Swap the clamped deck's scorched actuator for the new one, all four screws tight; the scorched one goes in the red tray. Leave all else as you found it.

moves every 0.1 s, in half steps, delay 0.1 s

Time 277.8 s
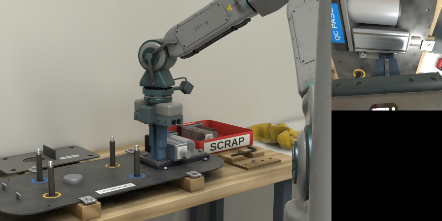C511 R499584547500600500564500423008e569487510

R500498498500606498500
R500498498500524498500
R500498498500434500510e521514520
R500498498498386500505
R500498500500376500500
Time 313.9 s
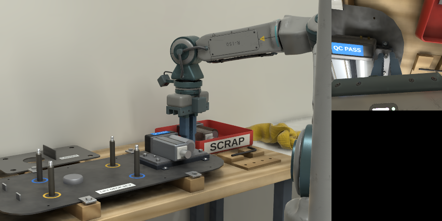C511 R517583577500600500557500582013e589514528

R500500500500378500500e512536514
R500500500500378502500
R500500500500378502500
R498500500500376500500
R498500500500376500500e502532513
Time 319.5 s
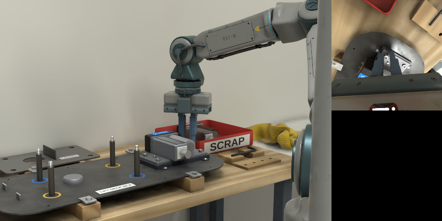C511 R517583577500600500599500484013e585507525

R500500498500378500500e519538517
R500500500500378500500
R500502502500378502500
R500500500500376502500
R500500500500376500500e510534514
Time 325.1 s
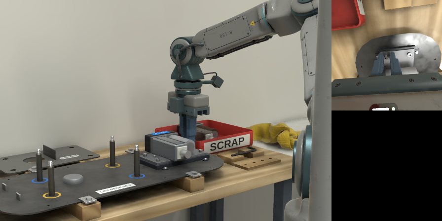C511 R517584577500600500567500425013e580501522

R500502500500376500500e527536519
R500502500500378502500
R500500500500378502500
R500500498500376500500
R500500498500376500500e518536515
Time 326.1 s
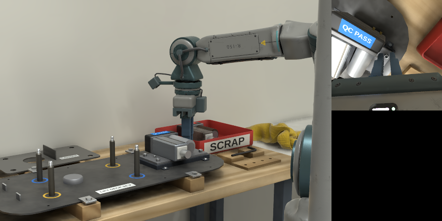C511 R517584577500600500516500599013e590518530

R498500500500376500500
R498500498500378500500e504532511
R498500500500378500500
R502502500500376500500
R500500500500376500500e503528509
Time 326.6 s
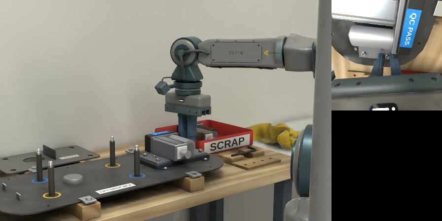C511 R517584577500600500418500557013e593527533

R498500500500378500500
R498500500500378500500
R500500500500376500500e501522506
R500500500500392500487
R500502500500476500500
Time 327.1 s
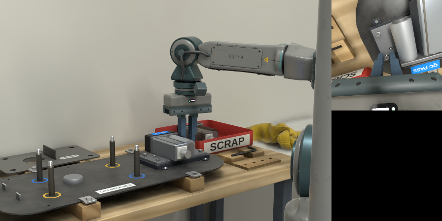C511 R517584577500600500412500452013e593533534

R500500500500568498500e498490498
R500500500500614500500
R500500500500624500500
R502500500500624500500e499478494
R502500500500622498500
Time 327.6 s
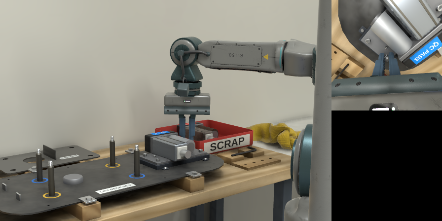C511 R517584577500600500402500518009e593530534

R502500500500622498500
R502500498500624498500e495474491
R502500498500624500500
R502500498500624500500
R500500498500624500500
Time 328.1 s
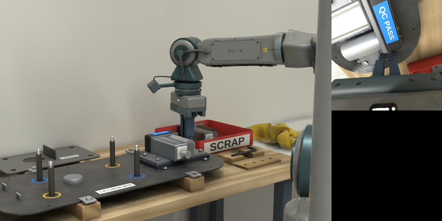C511 R517584577500600500474499596009e592524532

R500500498498622500500e490470490
R500500498498622500500
R500500498500624498500
R500500500500624498500e486468487
R500500500500626500500
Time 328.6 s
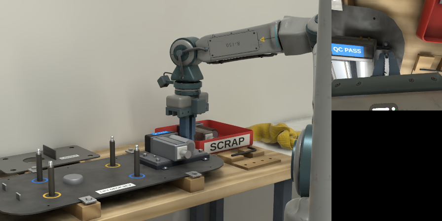C511 R517584577500600500575500566008e589515528

R500500500500624500500
R502500500500622498500
R502500500500622498500e480470484
R502500500500624498500
R502498500500624498500
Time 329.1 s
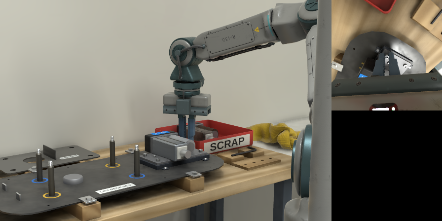C511 R516584577500600500592500460008e585506524

R502498500500622498500
R504498501500622500500
R504498499500624500500e474472483
R500498498498624500500
R500498498498606498510
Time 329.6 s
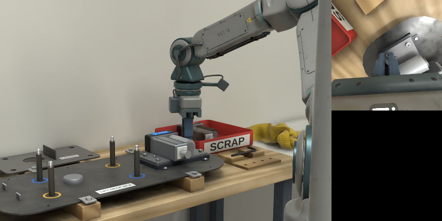C511 R517584577499600500503500400008e578498520

R500496498498522498505
R499496496498432500500
R499496496500386500500e533528518
R500500500500378500500
R500500500500376500500
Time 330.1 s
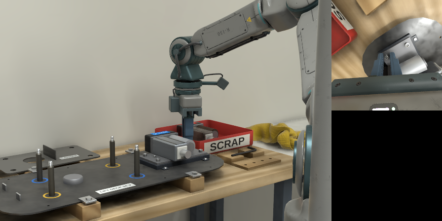C511 R517584577500600500528500404013e578498520

R500500500500376500500
R500500500500378500500
R500502500498378500500e525538520
R500500500500376500500
R500500500500376502500
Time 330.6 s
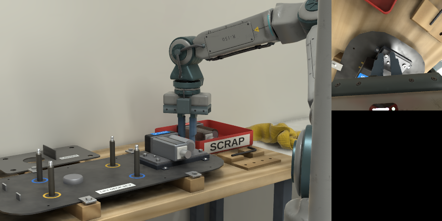C511 R517584577500600500599500484013e585506525

R500500500500378500500
R500502500500378500500e517538517
R500502500500378500500
R500500500500376500500
R500500500500376500500
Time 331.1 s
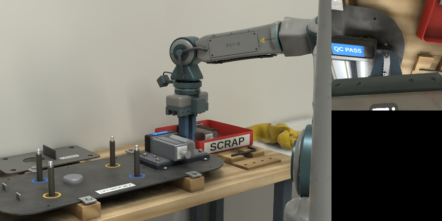C511 R517584577500600500558500582013e590515529

R498500500498378500500e512536512
R500502500498378500500
R500502500500378500500
R500500500500376502500e509530510
R500500500500376502500
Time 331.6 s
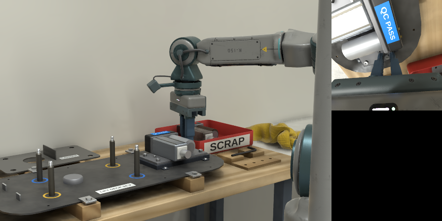C511 R517584577500600500451500587013e592524532

R500502500500378500500
R500500498500378500500e503528509
R500500500500376500500
R500500502500376500500
R498500500500378500500e497522508
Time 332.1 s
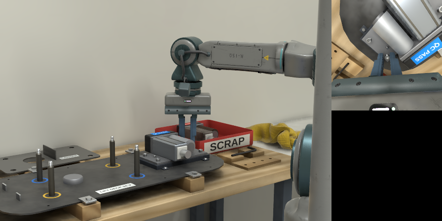C511 R517584577500600500400500494013e593531534

R498500498500386500500
R500504500500426500500
hold
R500502500500496500500
hold
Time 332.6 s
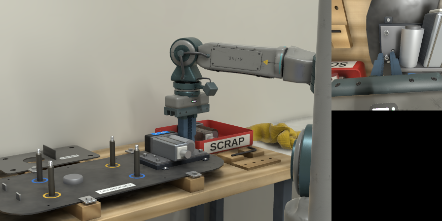C511 R517584577500600500425500433013e593535535

hold
R500500500500500500487
hold
hold
hold
R500500500500528500500
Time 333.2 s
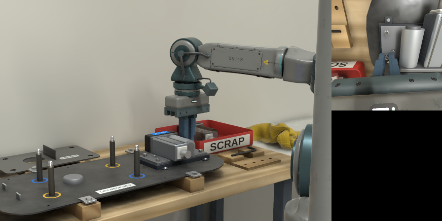C511 R517584577500600500425500433009e593535535

R500500500500574500500e500494498
R500500500500608500500
R500500500500622500500
R500500500500624498500e499478494
R502500500500622498500
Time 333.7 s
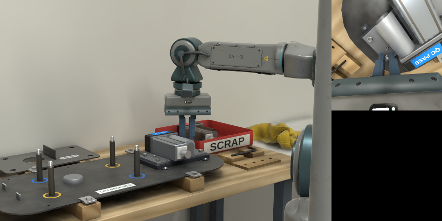C511 R517584577499600500400499507009e593532534

R502500500500622500500
R502500500500624500500e497474491
R502500500500624498500
R502500500500624498500
R502500498500622500500e493472491
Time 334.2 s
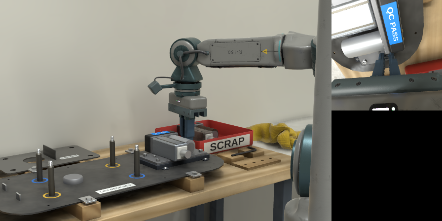C511 R517584577500600500463500593009e592525532

R500500498500622500500
R500500498500624500500
R500500498500624498500e490470490
R500500500500622498500
R500500500500622500500
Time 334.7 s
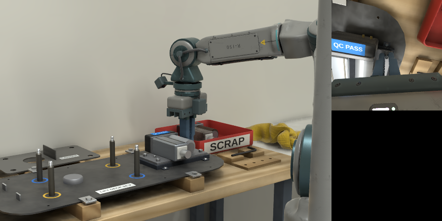C511 R517584577500600501567499575008e590517529

R500500500500628500500
R502500500500624500500e482468485
R502500500500622500500
R502500500500622498500
R502498500498624498500e476468486
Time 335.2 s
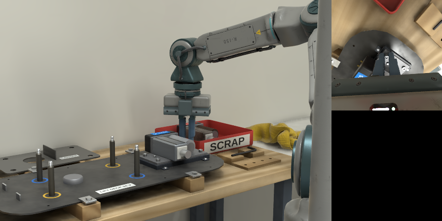C511 R516585577499600500596501471009e586508525

R502498500498624498500
R502498500500624498500
R504498499500622498500
R502498498500622500500e475472481
R500498498500624500500
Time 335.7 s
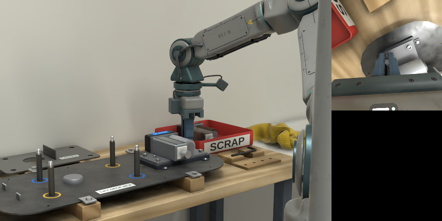C511 R517585577500600500515500401009e579499521

R500496498500570498510
R500492498500474498505
R500490498498404500500
R501492496498378500500e533530520
R500500500500376500500e532536524
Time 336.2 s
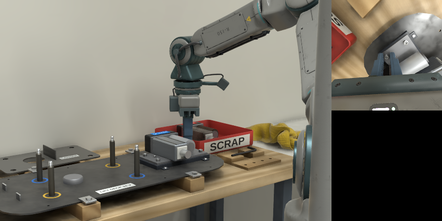C511 R517583577500600500516500401014e577497519

R502502502500376500500
R500500500500376500500
R498500500500376500500
R500502500500378500500e523536518
R500500500500378500500
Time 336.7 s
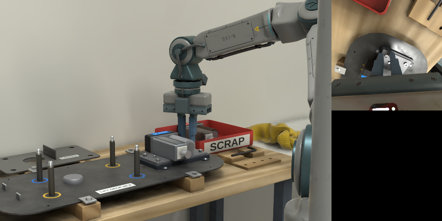C511 R517583577500600500596500473014e584506524

R500500500500378500500
R500500500500378500500
R500502500498376500500e517540517
R500502500498376500500
R500500500500378502500
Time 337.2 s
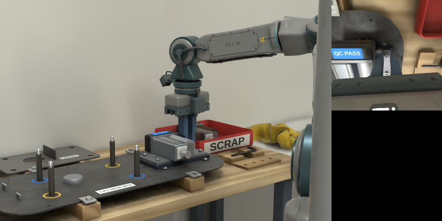C511 R517584577500600500566500575014e589515529

R498500498500378502500
R500500500500376500500e508534512
R500500500500376500500
R500500500500378500500
R500500500500378500500e504530511
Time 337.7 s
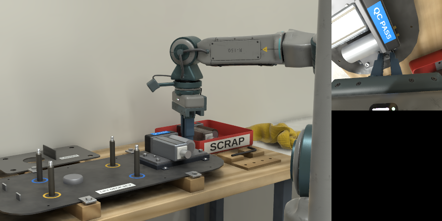C511 R517583577500600500461500592014e592524532

R498502500500376500500
R500500500500376500500
R500500500500378500500e501526508
R500500500498378500500
R500502500498378500500
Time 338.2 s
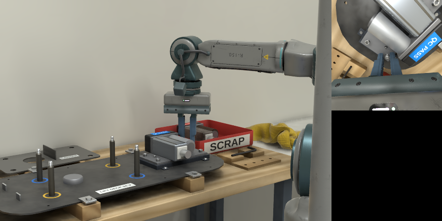C511 R517584577500600500400500505014e593531534

R498500500500376500500e499522506
R500502500500404500500
R500504500500452500500
R500504500
hold
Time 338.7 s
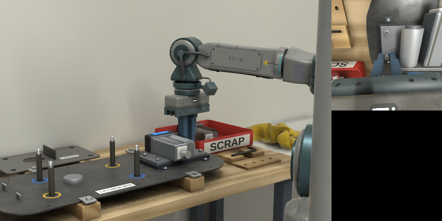C511 R517584577500600500425500434014e593535535

R500502500500500500500
hold
hold
R500498500500500500487
hold
hold
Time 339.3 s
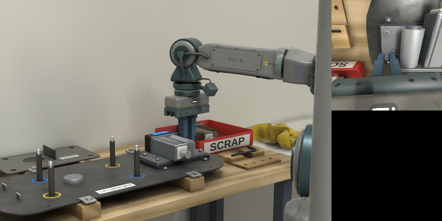C511 R517584577500600500425500433009e593536535

hold
R500498500500528500500
R500498500500574500500e500492498
R500498500500610500500
R500498500500622500500
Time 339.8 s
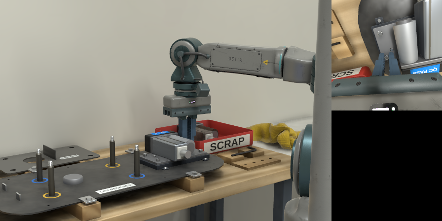C511 R517584577500600500407500463009e593535535

R500498500500622500500e499478494
R502498500500622500500
R502498500500624498500
R502498498500624498500e495474493
R502498498500622498500
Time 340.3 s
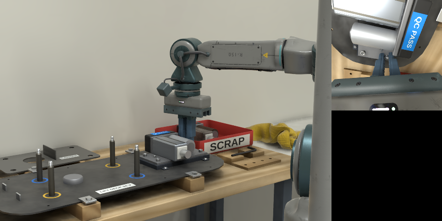C511 R517585577500600500427500568009e593528533

R502498498500622500500
R502498498500624500500e493470491
R500498498500624498500
R500498498500622498500e490470490
R500496498500622500500
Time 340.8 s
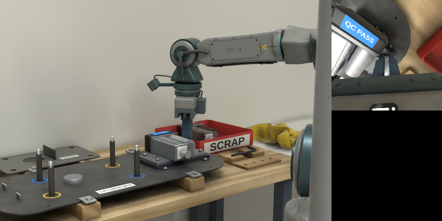C511 R517585577500600500529500596009e591521531

R500496500500624500500
R500496500500624500500e486468487
R500496500500628500500
R500496500500624500500
R502496500500624498500
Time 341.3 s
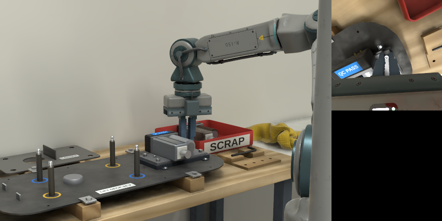C511 R517585577500600500599500515009e588513528

R502496500500622498500e478466484
R502496500500622498500
R502496500500624498500
R502496500500624498500e475468481
R504494499500622498500
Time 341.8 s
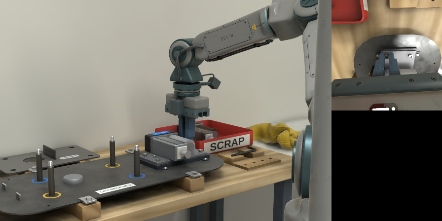C511 R516585577500600500556500417009e582503523

R502496498500622500500
R500494498500624500500
R500494498498596500500
R500494498498548500500
hold
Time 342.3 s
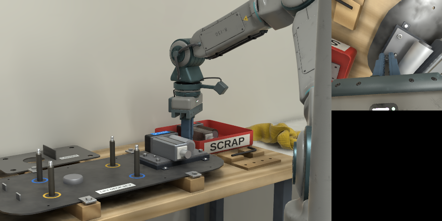C511 R517585577500600500463499407008e575496518

hold
R502494498500500500510
R502494498500500500508
hold
hold
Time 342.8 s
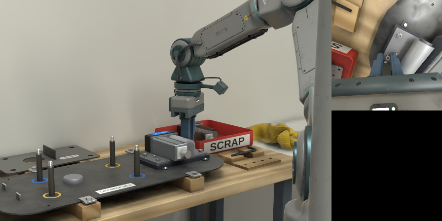C511 R517585577500600500461500408016e575496518

R499496496
R499482496e504498499
R503464496500496500500e507490493
R516454503506488501500e517480481
R533454508510480500500e529474471
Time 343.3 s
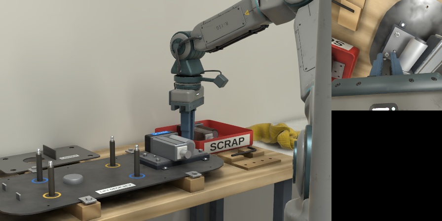C511 R517579577500600501463501407016e576494517

R555468511518464501500
R574486517524450502500
R586502519528442505500
R588510519530440505497
R588516517530440503500
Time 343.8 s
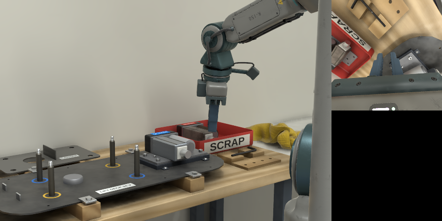C511 R534575581493598519502520402016e589488507

R586518517530442503500e600520462
R581520516528444503500
R575522515526448504500
R557516510520458503500
R539512507514472502500
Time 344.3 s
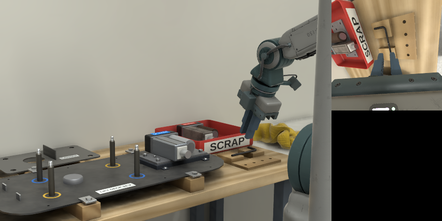C511 R556580585476590536546543423013e615494498

R518506503508486499500
hold
R498498500500500500500
R500500500
R500502502
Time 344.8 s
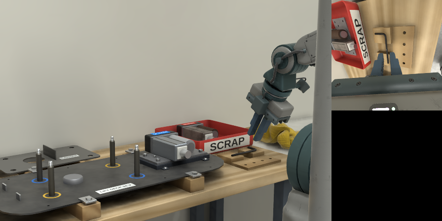C511 R559580585472588538553547429013e622498495

R495516505
R488530512500498500500
R485542518
R483544519
R485542516
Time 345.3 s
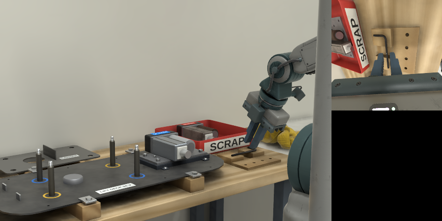C511 R557587588471588537554547430013e621501500

R490534512
R495518507
R498506502500500500487
hold
R500500500
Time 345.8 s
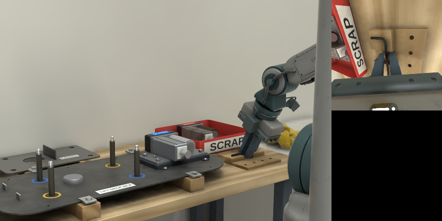C511 R555593591471588537553547430005e619504505

hold
R500498500
R500484500500498500500
R498468500502494498500
R494466499512482492500
R490472498519466485500
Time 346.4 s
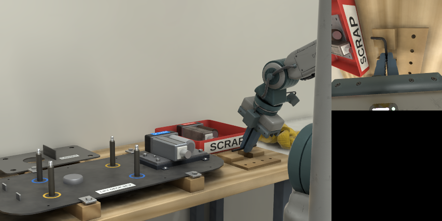C511 R554589591471588538556548432004e619503504

R486478500526454480500
R482480499530446479500e516504491
R480482499532444477500e518508491
R482482499534444477500
R480484497534442477500
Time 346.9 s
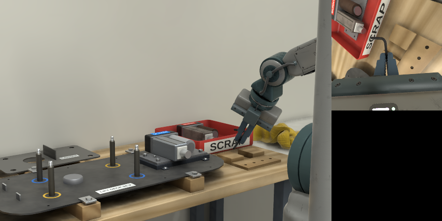C511 R550583590469583546586545478004e622503501

R480484497532442477500
R480484497532444477500
R478482496532444477500
R479484494533442475500
R480484497533442475500
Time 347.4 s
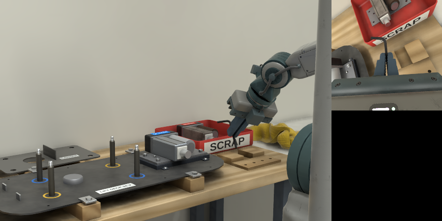C511 R545579589460575552590523537004e627506500

R478484496532442477500
R479484494532442477500
R481484495534442479500
R479484494534442481500
R477486492533444483500
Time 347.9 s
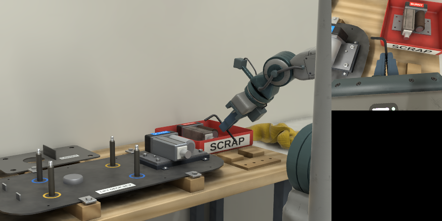C511 R540575588448570549559488580004e633517501

R475488492535442484500
R475490492537442488500
R477490492536442492500
R475492490536442494500
R474492487537442496500
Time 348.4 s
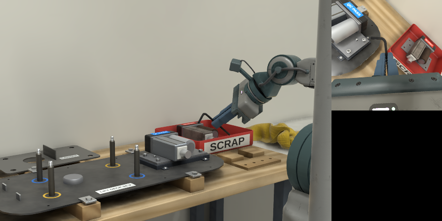C511 R534571586432562539510456589004e639537504

R474494487536442500500
R476494488536440502500
R474496487535440506500
R474498485535440508500
R476498484535438508500
